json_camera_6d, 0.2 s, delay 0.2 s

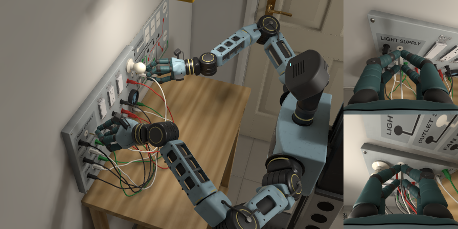R -82 -159 1428, -99 13 2, 8 50 86, 0, tips 19 -5 131, 19 7 131, -19 10 132, -19 -9 131. L -206 59 1150, -83 3 56, 33 -78 53, 0, tips 19 6 131, 19 -7 130, -19 -10 131, -19 9 131. Base. Camera 1169, 0 -70 -71
{"right": {"position": [-0.082, -0.159, 1.428], "rotation": [-0.101, -0.854, 0.510, 0.085, 0.504, 0.860], "gripper": 0.000, "thumb": [0.019, -0.005, 0.131], "index": [0.019, 0.007, 0.131], "middle": [-0.019, 0.010, 0.132], "ring": [-0.019, -0.009, 0.131]}, "left": {"position": [-0.206, 0.059, 1.150], "rotation": [-0.454, -0.622, -0.638, 0.331, -0.782, 0.528], "gripper": 0.000, "thumb": [0.019, 0.006, 0.131], "index": [0.019, -0.007, 0.130], "middle": [-0.019, -0.010, 0.131], "ring": [-0.019, 0.009, 0.131]}, "base": [0.000, 0.000, 0.000]}

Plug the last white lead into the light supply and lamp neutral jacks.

{"right": {"position": [-0.088, -0.155, 1.427], "rotation": [-0.101, -0.854, 0.510, 0.085, 0.503, 0.860], "gripper": 0.000, "thumb": [0.019, -0.001, 0.130], "index": [0.019, -0.001, 0.128], "middle": [-0.019, 0.000, 0.128], "ring": [-0.019, -0.001, 0.128]}, "left": {"position": [-0.214, 0.059, 1.153], "rotation": [-0.455, -0.622, -0.637, 0.331, -0.782, 0.528], "gripper": 0.000, "thumb": [0.019, 0.003, 0.129], "index": [0.019, -0.002, 0.129], "middle": [-0.019, -0.003, 0.128], "ring": [-0.019, 0.001, 0.128]}, "base": [0.000, 0.000, 0.000]}
